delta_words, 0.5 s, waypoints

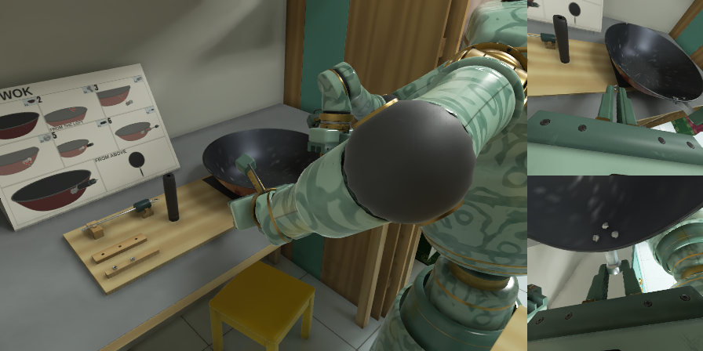R 145 436 712, -4 94 -34, 77 25 59, 22. L -24 427 639, -27 46 85, 93 -12 36, 7. Base. Camera 537, 0 50 87, 100 -1 0

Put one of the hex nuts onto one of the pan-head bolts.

R right 0 close 22 L right 103 down 35 near 5 tipaway 37 ccw 10 tipright 23 close 7 B500500500
